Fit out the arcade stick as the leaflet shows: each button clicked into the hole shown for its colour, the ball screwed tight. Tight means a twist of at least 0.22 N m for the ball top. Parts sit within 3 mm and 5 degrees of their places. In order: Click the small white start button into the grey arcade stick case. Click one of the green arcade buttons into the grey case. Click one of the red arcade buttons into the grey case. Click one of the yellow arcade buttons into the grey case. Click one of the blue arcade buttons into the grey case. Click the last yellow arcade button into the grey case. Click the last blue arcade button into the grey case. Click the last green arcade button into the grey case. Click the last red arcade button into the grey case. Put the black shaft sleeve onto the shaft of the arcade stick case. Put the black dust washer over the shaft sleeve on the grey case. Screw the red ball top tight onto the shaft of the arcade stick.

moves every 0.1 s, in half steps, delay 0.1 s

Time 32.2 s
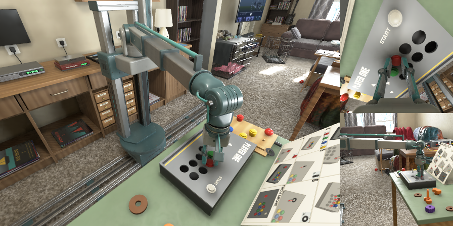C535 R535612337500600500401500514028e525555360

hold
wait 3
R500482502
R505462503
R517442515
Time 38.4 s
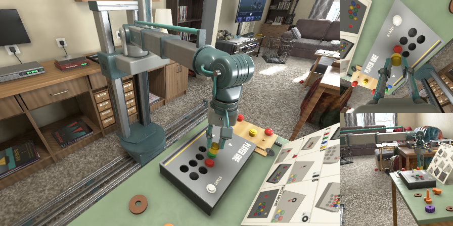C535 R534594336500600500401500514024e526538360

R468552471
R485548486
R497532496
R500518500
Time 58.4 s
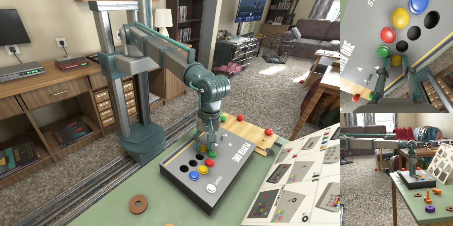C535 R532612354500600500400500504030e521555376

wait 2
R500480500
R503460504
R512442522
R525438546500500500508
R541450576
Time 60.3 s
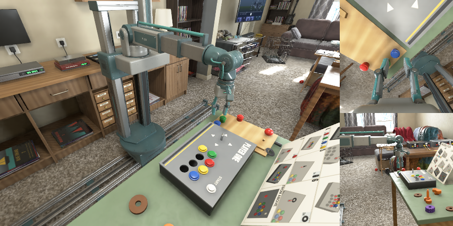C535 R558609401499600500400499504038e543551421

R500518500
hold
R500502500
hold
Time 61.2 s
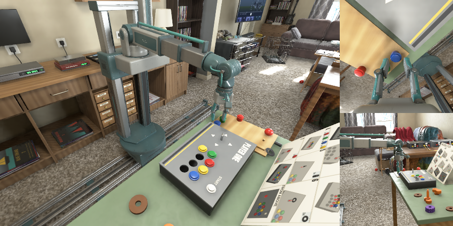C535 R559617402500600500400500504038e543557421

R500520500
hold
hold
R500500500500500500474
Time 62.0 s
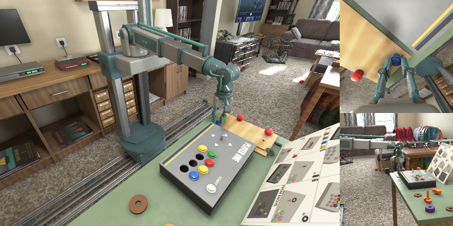C535 R559620402500600500400500504024e543561421

hold
hold
hold
R500482500
R500460500
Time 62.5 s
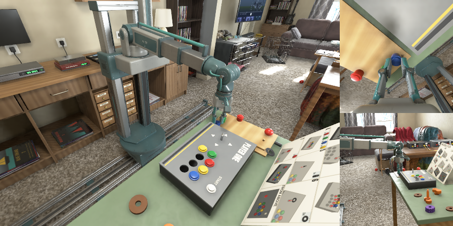C535 R559620402500600500400500504024e543561421

R500432500
R497414494
R488404478
R475406454
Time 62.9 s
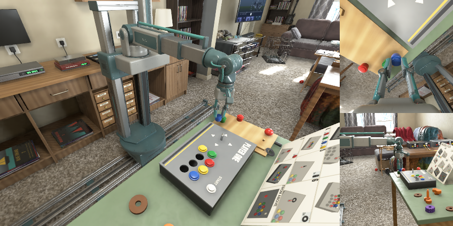C535 R559609402500600500400500504024e543553421

R460428428
R450454406
R444474395
R442484389
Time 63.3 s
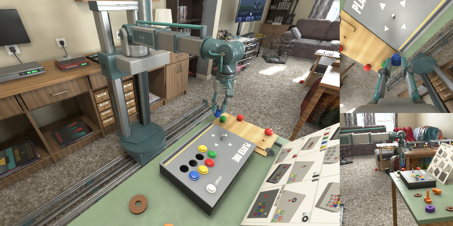C535 R552597389500600500400500504024e538541411

R440488389
R441490391
R441492391
R441492391
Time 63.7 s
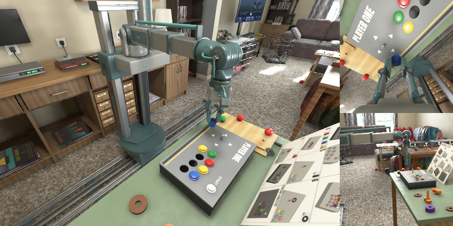C535 R542594370500600501400500504024e530539393

R441500391
R444508395
R453528413
R468542437
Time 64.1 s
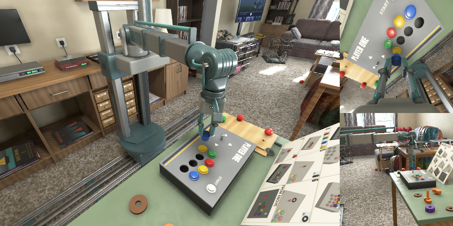C535 R531595351500600501400500504024e522539375

R481550465
R491544483
R497532494
R498518500
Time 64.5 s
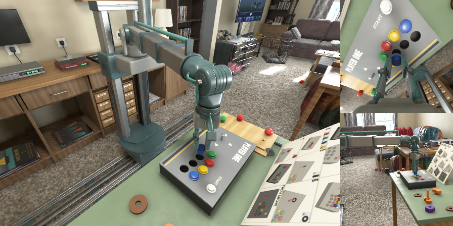C535 R528603344500600500400500504024e518545367

R500508500
hold
hold
hold
R500510500
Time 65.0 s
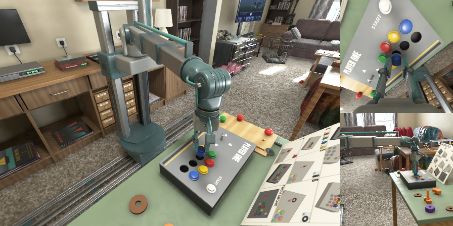C535 R528604344500600500400500504024e518547367

R500522500
R500532500
R500536500
R500536500
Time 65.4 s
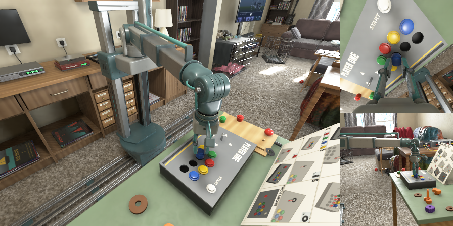C535 R528608344500600500400500504024e518550367

R500534500
R500530500
R500522500
R500508500
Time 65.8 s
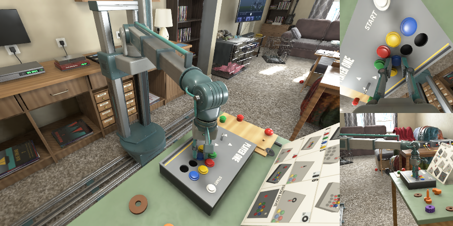C535 R528613344500600500400500504024e518555367

R500498500
R500496500
hold
hold
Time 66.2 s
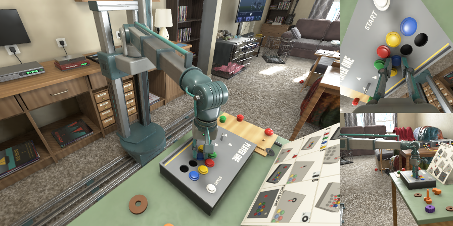C535 R528613344500600500400500504024e518555367

R500496500500500500515
R500496500500500500506
hold
hold
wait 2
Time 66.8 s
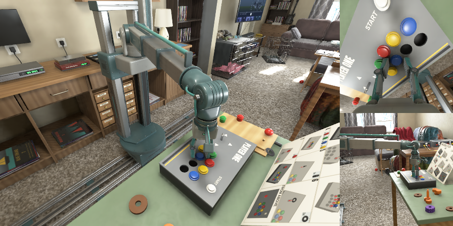C535 R528612344500600500400500504039e518555367

hold
hold
hold
hold
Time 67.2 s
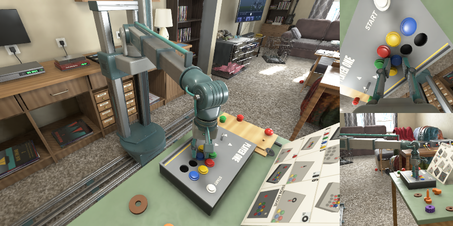C535 R528612344500600500400500504030e518555367

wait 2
R502480502
R503460506
R514440522
R527438544500500500508
R544450573
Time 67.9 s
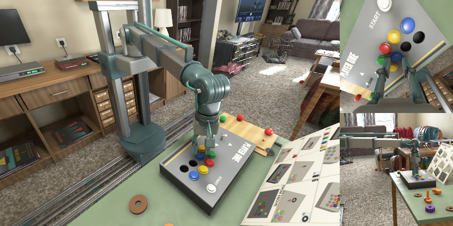C535 R529607345500600500400500504030e519550368

R557470595
R563488608
R568496611
R568500611
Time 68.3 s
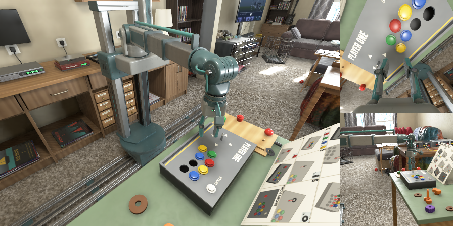C535 R537600360500600500400500504038e526544382

R568500611
R566500612
R566500614
R566500614
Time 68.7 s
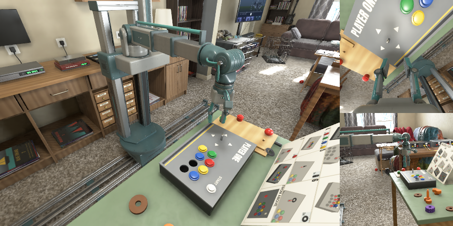C535 R549600380499600500400499504038e536544401

R568502611
R565510610
R562522604
R550540584
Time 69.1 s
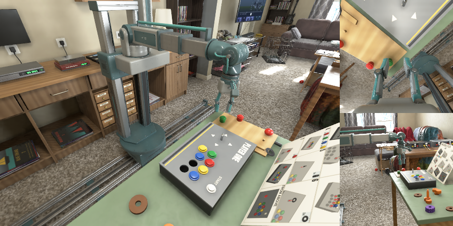C535 R561601399499600500400499504038e545544419

R535552558
R520554531
R509548515
R503532504
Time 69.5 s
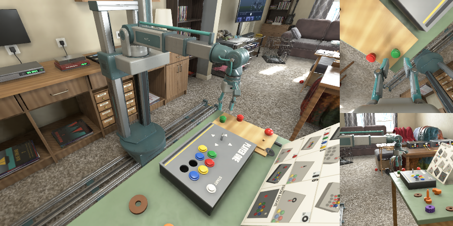C535 R568609411499600500400499504038e551551429

R500520500
hold
hold
hold
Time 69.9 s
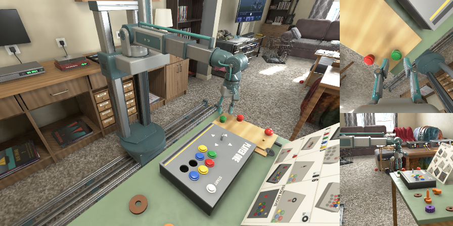C535 R569613412500600500400500504038e551555429

R500520502
R498538502
R498544502
R500536500
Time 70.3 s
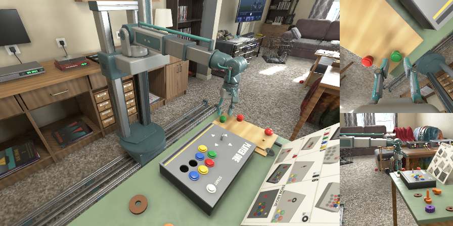C535 R569617412500600500400500504038e551557430

R500520500
hold
hold
R500500500500500500474
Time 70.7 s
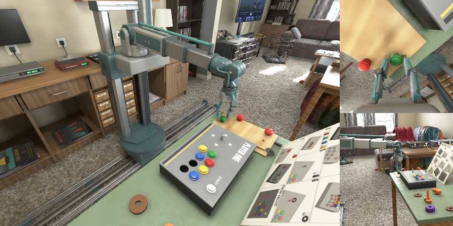C535 R569620412500600500400500504038e551561430

hold
hold
hold
hold
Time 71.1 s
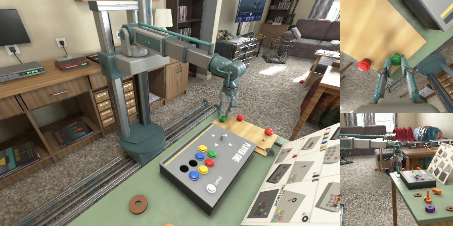C535 R569620412500600500400500504024e551561430

hold
hold
hold
R500478500
R500454500
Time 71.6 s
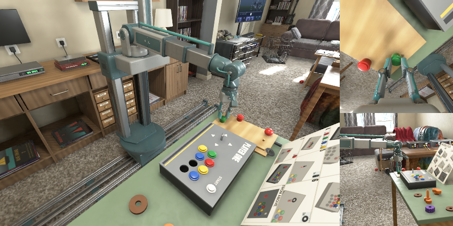C535 R569620412500600500400500504024e551561430

R498424498
R494406491
R480402467
R462408440
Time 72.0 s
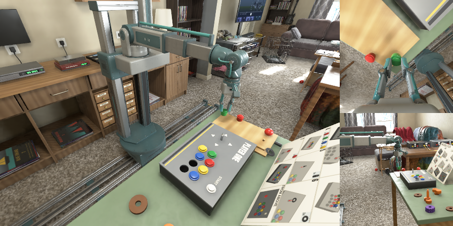C535 R568607411500600500400500504024e551552429

R445434411500500500500
R433462395
R427484383
R425490382
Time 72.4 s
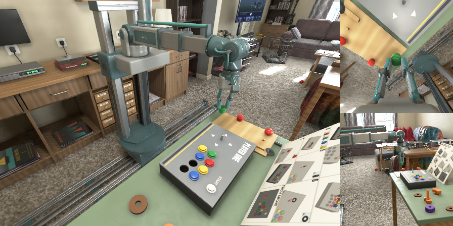C535 R558596396500600500400500504024e544541418

R425490382
R425492382
R425492382
R425492382
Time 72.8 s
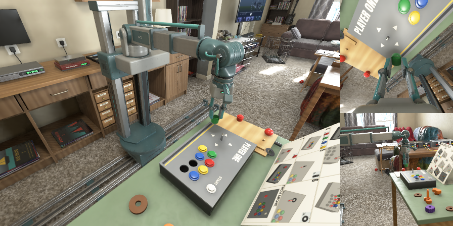C535 R545595375500600500400500504024e533539399

R425492382
R425494382
R425500382
R428508385
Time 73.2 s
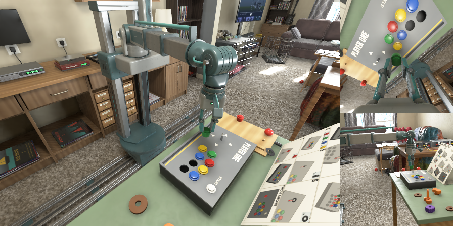C535 R532594355500600500400500504024e523538379

R441528405
R456544431
R477550462
R489546484
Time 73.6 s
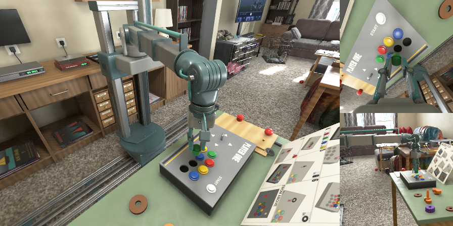C535 R522599339500600501400500504024e514541363

R497532496
R500518500
R500508500
hold
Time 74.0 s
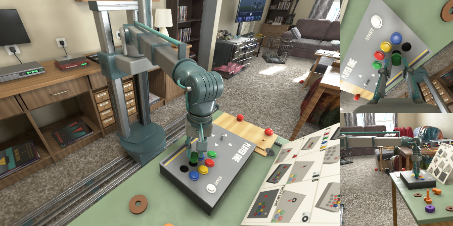C535 R521604338500600500400500504024e513547361

hold
hold
R500510500
R500522502
R500532502
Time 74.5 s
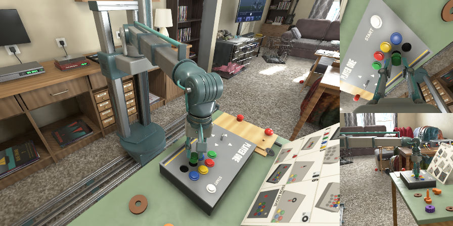C535 R521605338500600500400500504024e512548361

R500534502
R500536500
R500534500
R500532500
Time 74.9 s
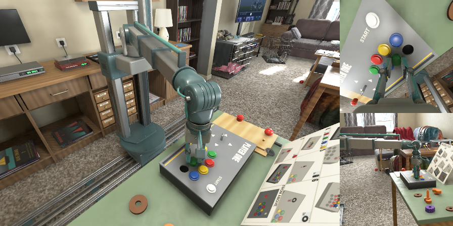C535 R521611338500600500400500504024e513553361

R500522500
R500508500
R500498500
R500496500
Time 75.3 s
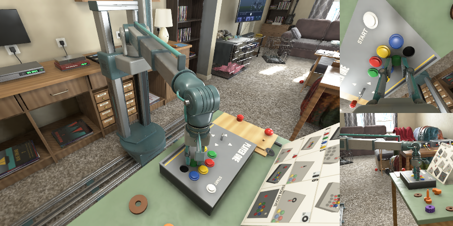C535 R521613338500600500400500504024e512555361

hold
hold
R500496502500500500515
R500496502500500500506
hold
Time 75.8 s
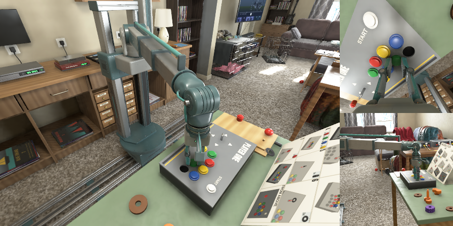C535 R521613338500600500400500504024e512555361

hold
hold
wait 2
R500480500
R505460503
